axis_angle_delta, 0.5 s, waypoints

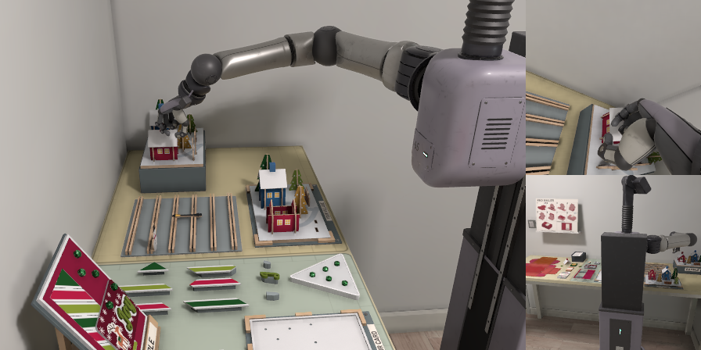R 581 -396 155, 0 0 -100, 83 -56 0, 7, tips 14 25 90, 15 53 91, 6 36 62, -8 34 55. Base. Camera 488 796 614, -10 -90 -43, -99 10 1

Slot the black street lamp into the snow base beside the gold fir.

position: -2.2 8.4 -7.0; rotation: 0.00 -0.01 -1.00 35.6; gripper: 0.7; thumb: 0.0 0.0 0.0; index: 0.0 0.0 0.0; middle: 0.0 0.0 0.0; ring: 0.0 0.0 0.0
base: 0.0 0.0 0.0
